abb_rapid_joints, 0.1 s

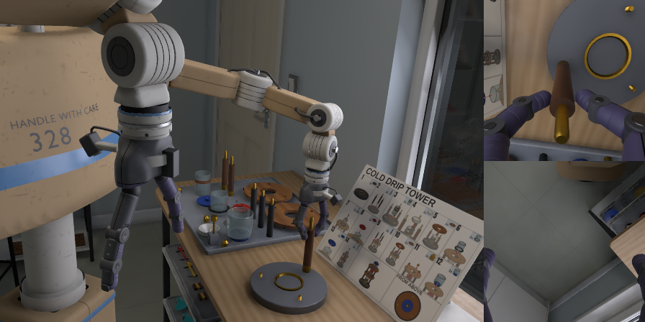R joints 123 23 -102 104 -84 30 80, 366 -183 398, 0 0 -100, 0 100 0, 126, tips 0 -74 146, 0 74 147. L joints 73 44 -83 56 -79 -8 159, 439 439 140, 0 0 -100, -54 -84 0, 22, tips 0 19 146, 0 -19 147. Torso joints 659. Base. Camera 651 -599 687, -35 88 -33, 92 38 5
T_ROB_R: MoveAbsJ [123.2,22.5,-101.9,104.4,-83.7,29.6,80.3], vmax, fine, tool0;
T_ROB_R: g_MoveTo 126.1;
T_ROB_R: Set_thumb [0.0,-74.4,146.1];
T_ROB_R: Set_index [0.0,73.6,146.7];
T_ROB_L: MoveAbsJ [73.0,43.6,-82.6,55.9,-79.3,-7.8,158.5], vmax, fine, tool0;
T_ROB_L: g_MoveTo 21.7;
T_ROB_L: Set_thumb [0.0,18.8,146.4];
T_ROB_L: Set_index [0.0,-19.5,147.3];
Set_torso [659.4];
Set_base [0.0,0.0,0.0];

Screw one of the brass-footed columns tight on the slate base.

T_ROB_R: MoveAbsJ [123.2,22.6,-101.9,104.5,-83.7,29.6,80.4], vmax, fine, tool0;
T_ROB_L: MoveAbsJ [72.7,43.5,-81.9,55.6,-79.7,-8.1,161.6], vmax, fine, tool0;
T_ROB_L: g_MoveTo 3.6;
T_ROB_L: Set_thumb [0.0,9.8,142.4];
T_ROB_L: Set_index [0.0,-4.5,141.3];
Set_base [0.1,-0.1,0.0];
